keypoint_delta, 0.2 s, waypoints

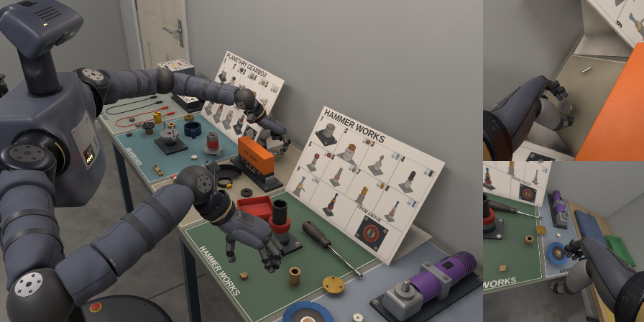R 9 652 663, 0 100 0, 100 0 -7, 68, tips 15 5 124, 21 88 125, 4 89 125, -12 88 122, -27 87 110. L 103 792 1348, -1 100 -1, -100 -1 -1, 42, tips 15 -18 125, 23 -75 126, 6 -75 125, -10 -41 66, -21 -39 60. Base. Camera 836, -1 53 85, 100 2 0

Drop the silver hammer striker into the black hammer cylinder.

R500500500504500501495500501t500500500i500500500m500501500r500500500l499504498 L500506500495500500504500500t500500500i500500500m500500500r500500500l500500500 B500500500
